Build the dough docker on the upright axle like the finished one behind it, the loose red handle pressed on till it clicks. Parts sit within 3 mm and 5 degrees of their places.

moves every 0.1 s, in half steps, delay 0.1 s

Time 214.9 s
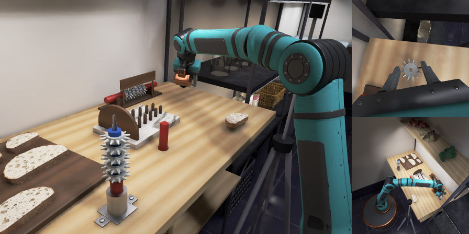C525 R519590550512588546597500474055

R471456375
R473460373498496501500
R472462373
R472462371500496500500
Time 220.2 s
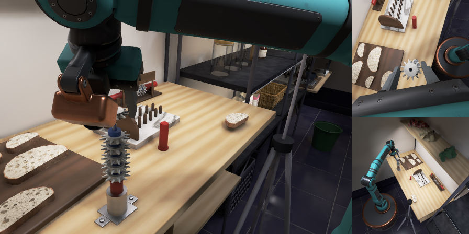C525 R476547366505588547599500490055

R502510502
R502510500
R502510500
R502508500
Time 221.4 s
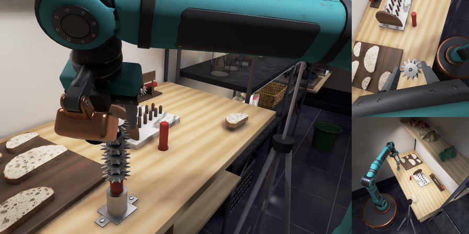C525 R476553366505588547599500490055

R502500502500500500515
hold
hold
hold
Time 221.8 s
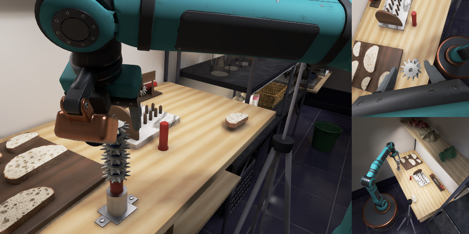C525 R476553366505588547599500490070

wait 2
R501472490
R502446482498498500482
R508424497494492501500
R519428528488484501500
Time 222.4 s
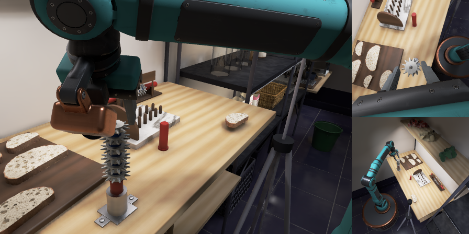C525 R475548364505588546600500490052

R529456574484476501500
R537490604480472501500
R539518619478468501500
R539532623478468500500
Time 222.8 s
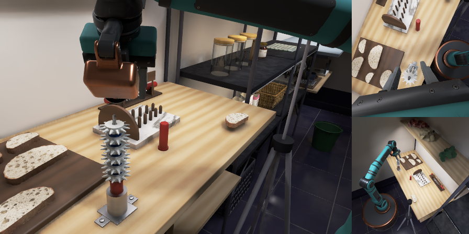C525 R481543379498593536600500507052

R540544619478468497500
R539554615478468495500
R538564612479468494500
R538572609479468493500
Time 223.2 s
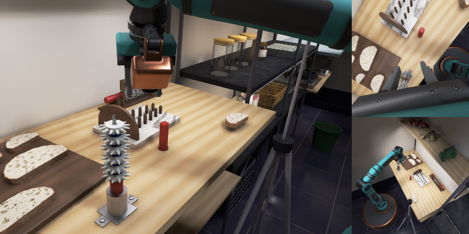C525 R486550397494597523597500524052

R536578605481468493500
R535580600482468492500
R536582597482468491500
R534582591483470490500
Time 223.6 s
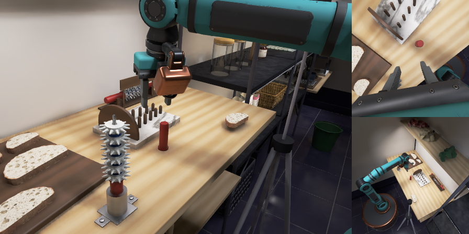C525 R492564415495599510591500543052

R530570578484476492500
R524554559488482493500
R516528535493488496500
R507512514
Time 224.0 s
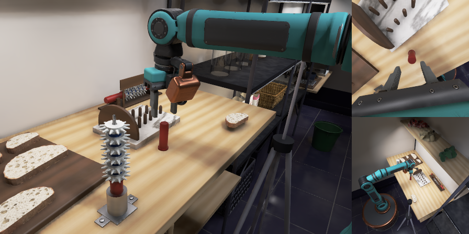C525 R497576429499600500583501556052

R503500502501498498500
R501498498
hold
hold
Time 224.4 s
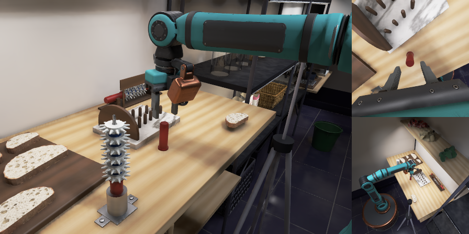C525 R497576430500600500582500557052

hold
R502498497
R501498496
hold
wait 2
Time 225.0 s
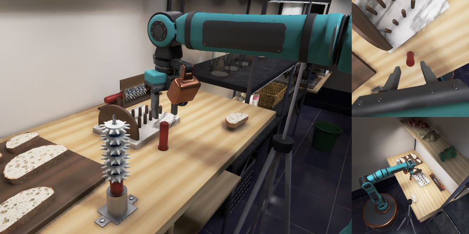C525 R497577429500600500583500556052

R501522498
R501548498
R501576498
R501588498
R501592498
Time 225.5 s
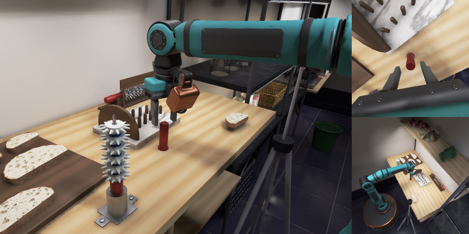C525 R497583429500600500583500556052

R501586498
R503564499
R503542499
R503520499
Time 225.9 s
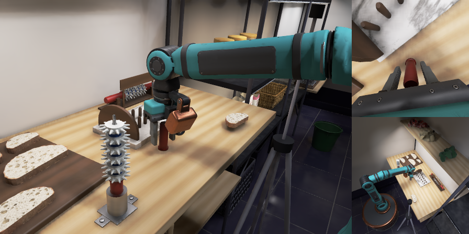C525 R497599429500600500583500556052

hold
hold
hold
R501496498500500500460
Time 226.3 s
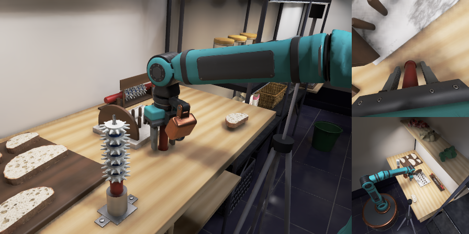C525 R497602429500600500583500556052

R501496498500500500460
R501498498500500500460
R501498498500500500475
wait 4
R499470494500502500500
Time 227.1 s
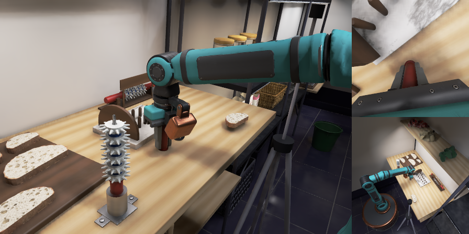C525 R497601429500600500583500556025

R497440486500504500500
R490408464500512500500
R484396441500520500500
R474396419500526500500
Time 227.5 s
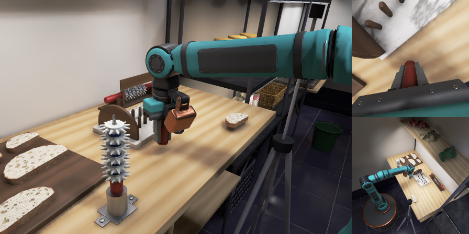C525 R496594427500600500584500554025

R470402405499530502500
R468408399499532502500
R468408396499534502500
R466408395500534500500
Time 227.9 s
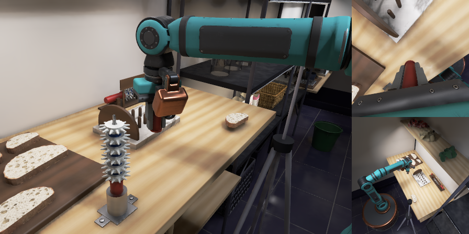C525 R490574410500600500593500537025

R466408394498534499500
R467410396498534499500
R469410395498534501500
R467410396500534502500
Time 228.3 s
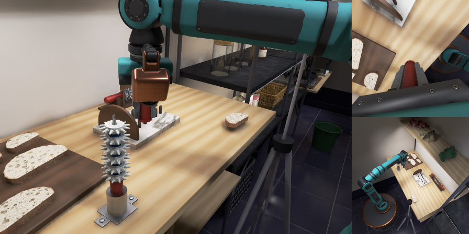C525 R484559392500600500599500517025

R466412396500534502500
R467426399498532500500
R472444407498528500500
R477476420498520500500
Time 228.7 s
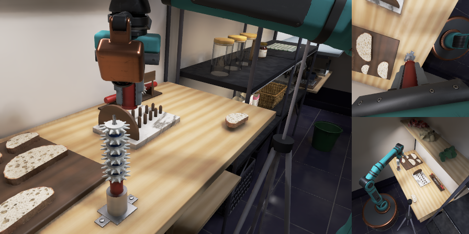C525 R479546376500600501600500499025

R481502439
R489514463
hold
hold
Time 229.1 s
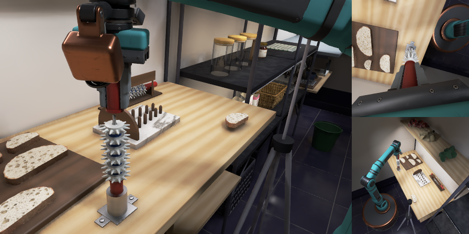C525 R475544364500600500600500490025

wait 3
R504498502
hold
hold
R502496502
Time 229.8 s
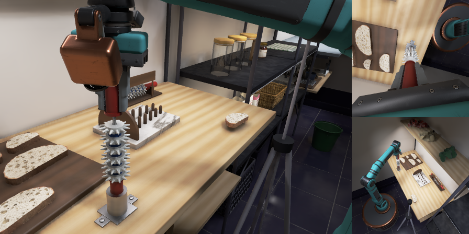C525 R475545364500600500600500490025

hold
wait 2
R504500500
R502504500
R502508500
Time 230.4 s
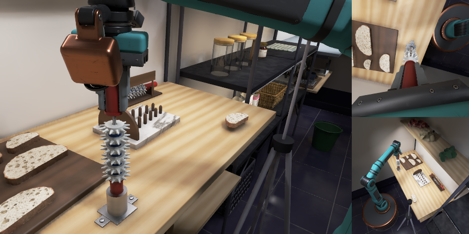C525 R475545364500600500600500490025

R502510500
R504510500
R504510500
R504510502
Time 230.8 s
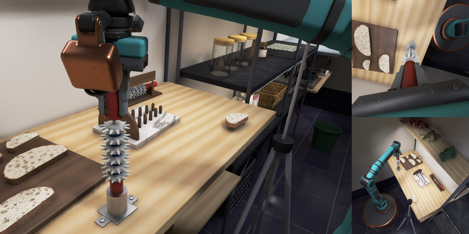C525 R475547364500600500600500490025

R502508502
R502508502
R502508500
R502508500
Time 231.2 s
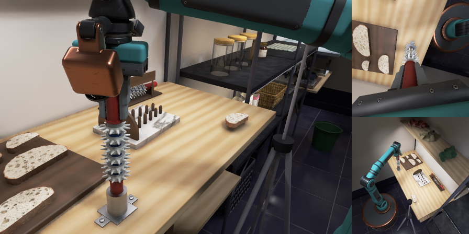C525 R475549364500600500600500490025

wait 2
R502506500
R502510500
R502514500
R502518500
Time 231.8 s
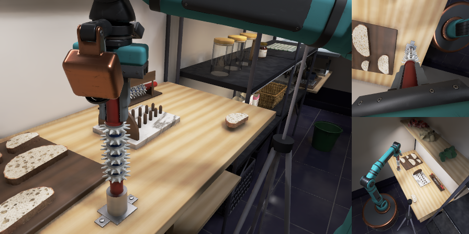C525 R475549364500600500600500490025

R502520500
R500522500
hold
hold
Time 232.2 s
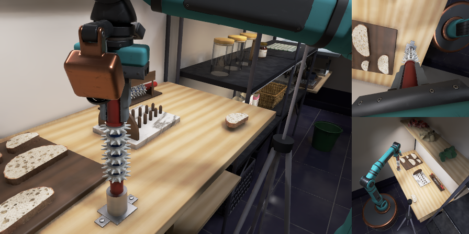C525 R476550364499600500600501490025

R500512500
R502502500
R502496500
R502492500
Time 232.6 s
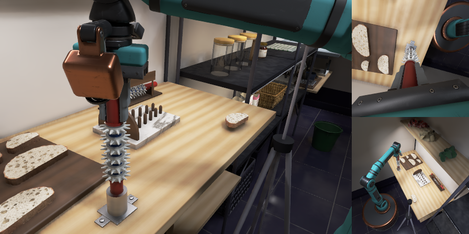C525 R475550364500600500600500490025

R504490500
hold
hold
hold
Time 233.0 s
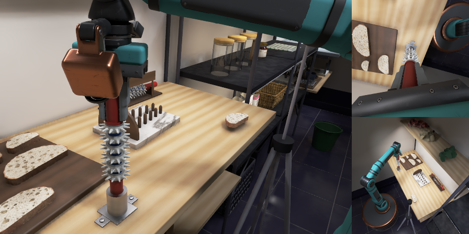C525 R475549364500600500600500490025

hold
R502500502
R502502502
hold
R502500500500500500537
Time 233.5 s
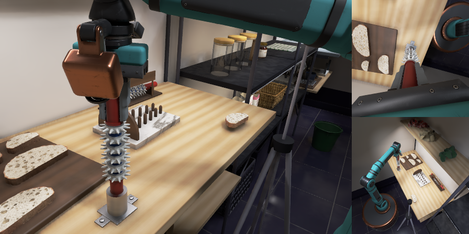C525 R475549364500600500600500490025

hold
hold
hold
R502498498
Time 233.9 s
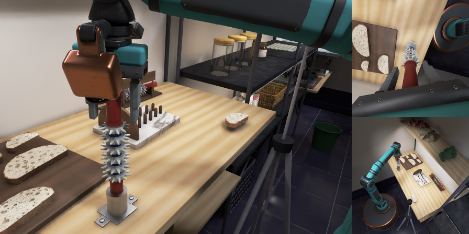C525 R475550364500600500600500490062

R500494480
R498490456
R495484428
R493480408
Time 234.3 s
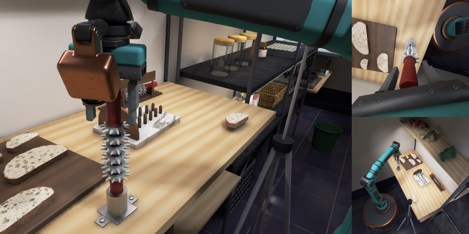C525 R475549358500600500600500490062

R492476400
R494474402
R496476418
R498480438
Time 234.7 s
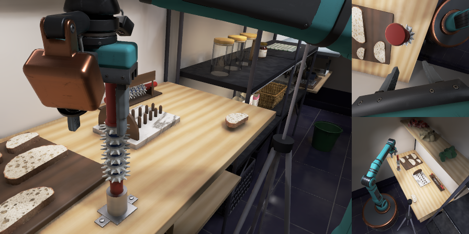C525 R473545341500600501600500490062

R499488464
hold
hold
hold
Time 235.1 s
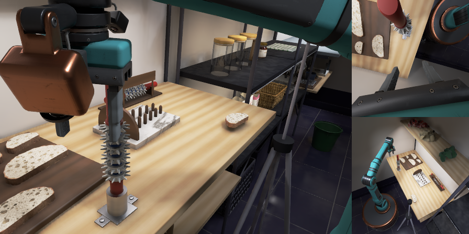C525 R472543337500600500600500490062

hold
hold
hold
hold
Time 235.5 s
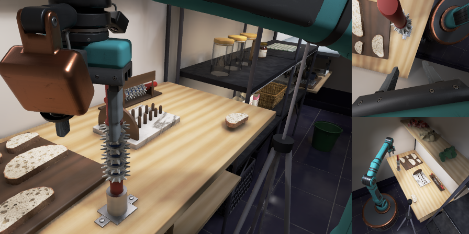C525 R472543337500600500600500490062

hold
hold
hold
hold
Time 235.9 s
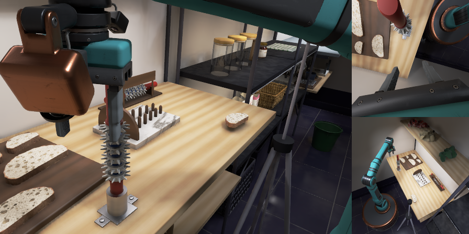C525 R472543337500600500600500490062

done
